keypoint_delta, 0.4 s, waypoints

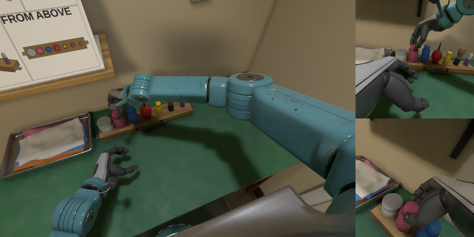R -240 496 408, -36 92 -15, -58 -10 81, 29, tips 15 24 124, 21 68 125, 4 67 125. L -165 531 231, 58 67 47, 63 0 -78, 52, tips 15 -14 124, 21 -81 126, 4 -80 125. Base. Head -20 53. Camera 1365, 0 80 61, 100 0 0

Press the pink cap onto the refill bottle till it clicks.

R500500500490499514510502487t500506499i500496500m500497499 Lt500500500i500500500m500500500 B500500500
